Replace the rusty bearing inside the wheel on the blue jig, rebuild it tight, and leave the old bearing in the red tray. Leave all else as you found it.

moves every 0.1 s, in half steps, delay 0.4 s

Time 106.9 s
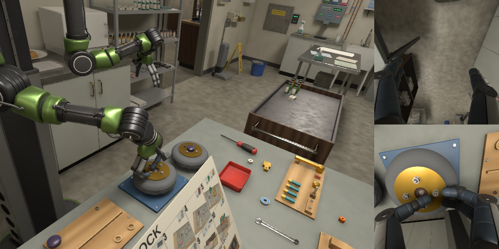C530 R485641408500600500438500422018t500482630i512517631m488516631e390570395 L461612556509599510421501561126t500575645i512426647m488426647e401577492

Rt500505500i500495500m500495500
Rt500505500i500495500m500495500
Rt500505500i500495500m500495500
Rt500505500i500495500m500495500
Rt500505500i500495500m500495500
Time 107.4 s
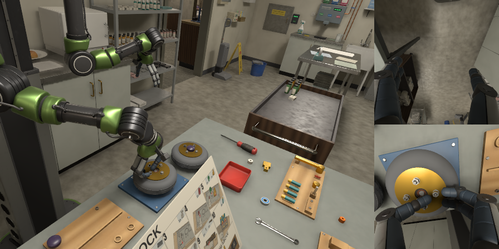C530 R485641408500600500437500422014t500484630i512516631m488515631e389570395 L461612556509599510421501561126t500575645i512426647m488426647e401577492

Rt500501500i500495500m500495500
Rt500501499i500499499m500500499
Rt500503497i500497497m500499498
Ri500498498
R498500498500492500500t500504498i500497498m500498499
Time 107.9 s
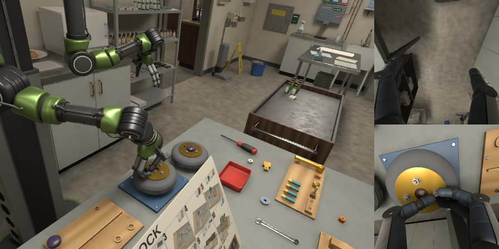C530 R485641408500600500437500422001t500490630i512510631m488508631e389570395 L461612556509599510421501561126t500575645i512426647m488426647e401577492

R496500496498450500500
R496500494498404500500t500504499i500496498
R497500492498368498500t500504498i500495498m500499500
R499500490500354496500m500499500
R499500490500350496500
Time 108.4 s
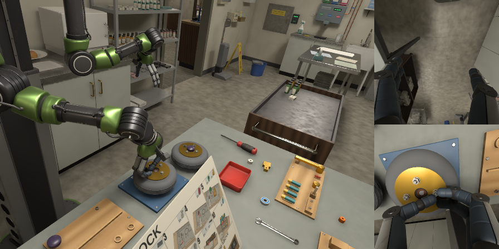C530 R485641408500600500439500421000t500491628i512509631m488506629e389570395 L461612556509599510421501561126t500575645i512426647m488426647e401577492

R500500492498350494500t500505498i500494497
R502500494497350492500
R502500496495350492500
R502500496490350493500
R502500498488350495500
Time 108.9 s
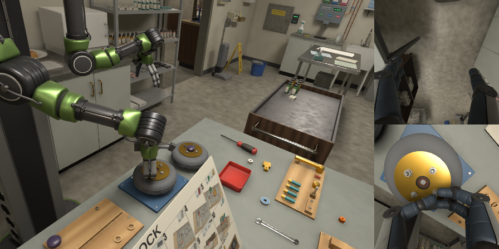C530 R485641406504600499530498405000t500492628i512510631m488504629e404562393 L461612556509599510421501561126t500575645i512426647m488426647e401577492

R504500498486350497500
R504500500486350499500
R502500502486350503500
R502500504486348505500
R500500506488348507500t500504498i500492496m500499499
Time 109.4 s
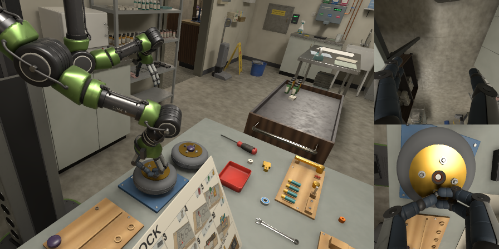C530 R487641405510600502598491484000t500492628i512510631m488504629e419550398 L461612556509599510421501561126t500575645i512426647m488426647e401577492

R500500508490348507500
R498502508490350507500
R498502506492350505500
R494502506494348504500
R492502505496348502500
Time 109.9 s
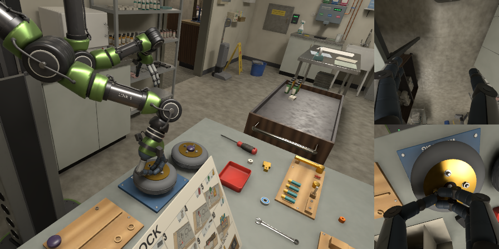C530 R488641406505600503558495581000t500492628i512510631m488504629e418550406 L461612556509599510421501561126t500575645i512426647m488426647e401577492

R490502503498348498500
R490500503500350498500
R488500501500360496500
R490500499500368496500
R492500498500398494500
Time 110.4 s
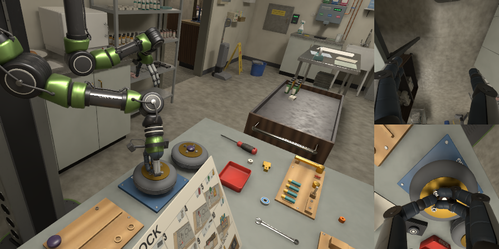C530 R488641408498600501453499588000t500492628i512510631m488504628e400564406 L461612556509599510421501561126t500575645i512426647m488426647e401577492

R496500498500438494500
R498500500500474496500
hold
hold
hold
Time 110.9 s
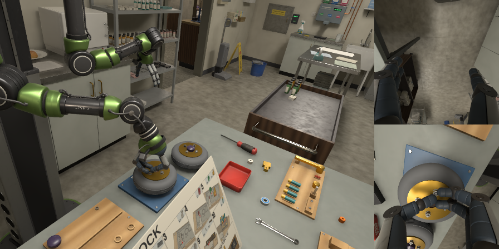C530 R486641408499600499401499514000t500492629i512510631m488504628e385571401 L461612556509599510421501561126t500575645i512426647m488426647e401577492

R496500498500504500500t500503499i500494497
R496500498500514500500t500501500i500498499
R498498498500546500500t500499500i500501500m500501500
R500496498502582500500t500498500i500502500m500502500
R502494498500614500500t500496500i500504500m500504500
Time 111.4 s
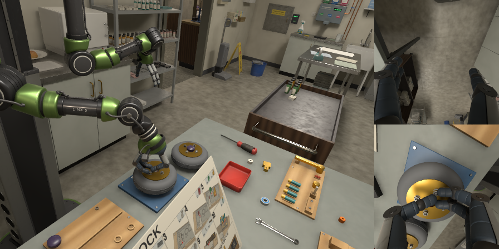C530 R487641409500600499400500508000t500492629i512510631m488504628e384572400 L461612556509599510421501561126t500575645i512426647m488426647e401577492

R506492496500634500500t500495500i500505500m500505500
R506494496498644498500t500491500i500506499m500510501
R506494494498648498500i500504500m500509502
R504496494500648496500t500496501m500507502
R502494492500648496500i500501500
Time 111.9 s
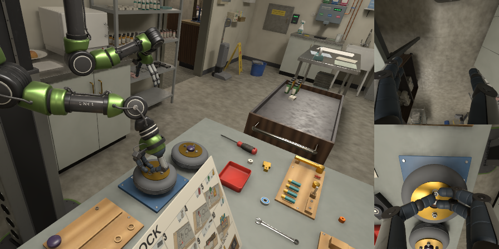C530 R486640408498600500416499554003t500489629i512512631m488506628e387570402 L461612556509599510421501561126t500575645i512426647m488426647e401577492

R499496490502648494500m500502501
R497496490504648494500
R493496490506648492500
R493496492508648493500
R491496491510648495500
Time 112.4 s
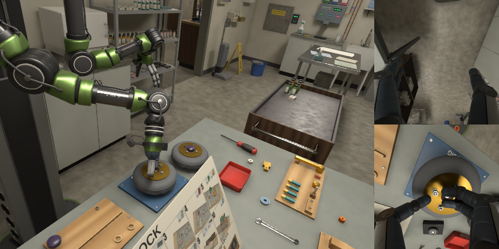C530 R488640407502600501509499600017t500482629i512517631m488516630e405560407 L461612556509599510421501561126t500575645i512426647m488426647e401577492

R490496493512648497500
R488498493512646501500
R490498497512646503500
R490498499512646507500
R490498501511648509500
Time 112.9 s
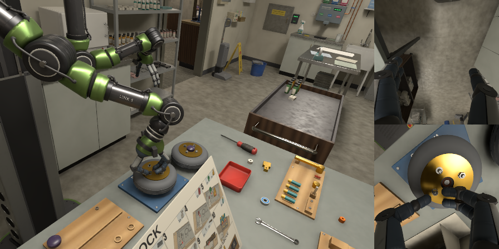C530 R487640406509600501592492537017t500482630i512517631m488516630e419549404 L461612556509599510421501561126t500575645i512426647m488426647e401577492

R490498501509648509500
R490498503507648508500
R490498505505648508500
R492500507506648506500
R494502508504648504500
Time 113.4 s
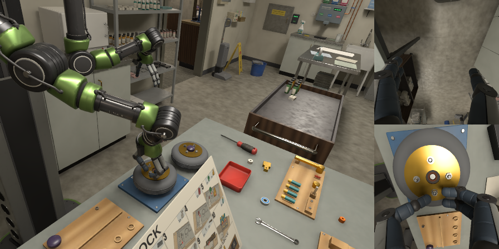C530 R486640406506600500576495435017t500482630i512517631m488516630e416552396 L461612556509599510421501561126t500575645i512426647m488426647e401577492

R496506508502646500500
R498504508502616498500
R498502506502570498500
hold
hold
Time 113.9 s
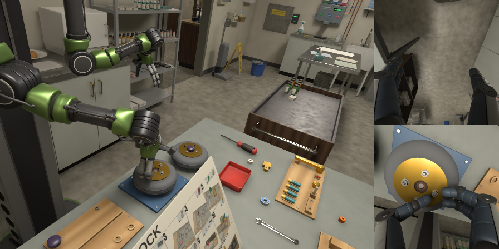C530 R485640407500600499477499403017t500482630i512517631m488516630e398565394 L461612556509599510421501561126t500575645i512426647m488426647e401577492

hold
hold
Rt500505500i500495500m500495500
hold
Rt500505500i500495500m500495500
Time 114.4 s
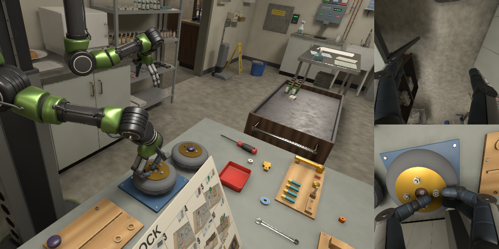C530 R485641408500600500439500420017t500482630i512517631m488516630e389570395 L461612556509599510421501561126t500575645i512426647m488426647e401577492

Rt500505500i500495500m500495500
Rt500505500i500495500m500495500
Rt500505500i500495500m500495500
Rt500500499i500498500m500495500
Rt500502499i500498499m500500499
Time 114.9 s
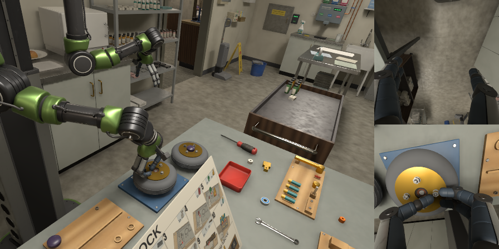C530 R485641408500600500440500420008t500487630i512512631m488512631e389570395 L461612556509599510421501561126t500575645i512426647m488426647e401577492

Rt500503498i500497498m500499499
Ri500497498
R496500498500490500500t500504498i500496497m500499499
R496500496498446500500i500496498m500498499
R494500494498400500500t500504498i500495497
R497500492498366498500
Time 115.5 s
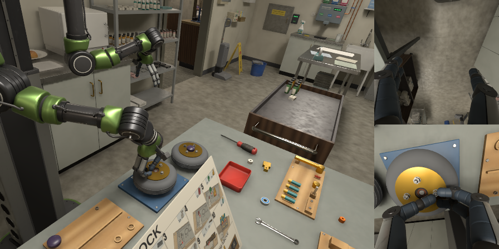C530 R485641408500600500440500420000t500491629i512509631m488507630e389570395 L461612556509599510421501561126t500575645i512426647m488426647e401577492

R499500492500356496500t500505497i500494497m500499499
R500500492500352494500
R500500492498352494500
R500500494495350492500
R502500496493350492500
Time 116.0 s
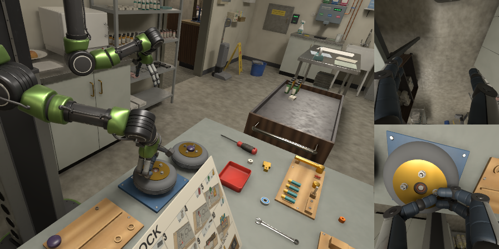C530 R485641407501600498482498402000t500492628i512510631m488505629e397566394 L461612556509599510421501561126t500575645i512426647m488426647e401577492

R502500496490352493500
R504498498488352495500
R504498498486352497500
R504498500486350499500
R504498502486350503500
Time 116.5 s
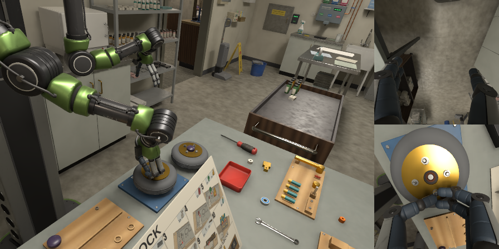C530 R486641406508600501579494439000t500492628i512510631m488504628e414554395 L461612556509599510421501561126t500575645i512426647m488426647e401577492

R502500504486350505500
R502500506488350507500
R500500506490350507500
R500500506492350507500
R498500506494350506500
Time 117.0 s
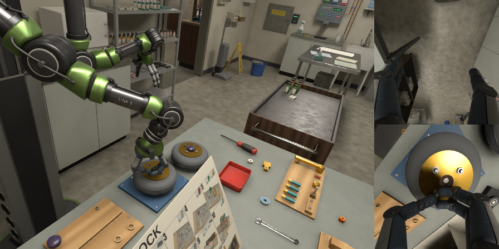C530 R488641406509600503590491542000t500492628i512510631m488504628e420548403 L461612556509599510421501561126t500575645i512426647m488426647e401577492

R496500506496350502500t500504498i500493496m500499500
R494500506496350500500
R492500503498350498500
R490500503500352496500
R490500501500362496500
